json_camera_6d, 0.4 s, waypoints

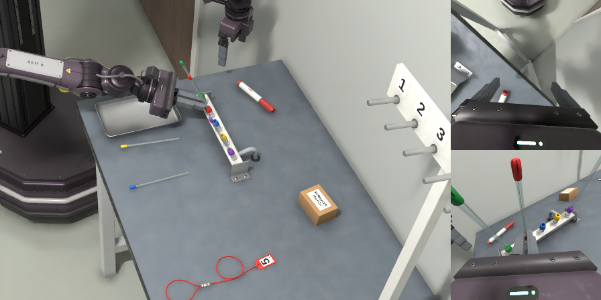R -63 -116 1881, 94 25 22, -11 86 -50, 5. L 20 -276 2060, -9 66 75, 46 -63 62, 110. Camera 1409, 9 -66 -74
{"right": {"position": [-0.063, -0.116, 1.881], "rotation": [0.313, -0.449, -0.837, -0.107, 0.859, -0.501], "gripper": 0.005}, "left": {"position": [0.020, -0.276, 2.060], "rotation": [-0.881, -0.403, 0.248, 0.464, -0.633, 0.619], "gripper": 0.110}}

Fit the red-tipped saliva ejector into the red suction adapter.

{"right": {"position": [-0.065, -0.115, 1.883], "rotation": [0.317, -0.443, -0.838, -0.111, 0.861, -0.497], "gripper": 0.001}, "left": {"position": [0.019, -0.276, 2.059], "rotation": [-0.881, -0.402, 0.249, 0.464, -0.633, 0.620], "gripper": 0.110}}
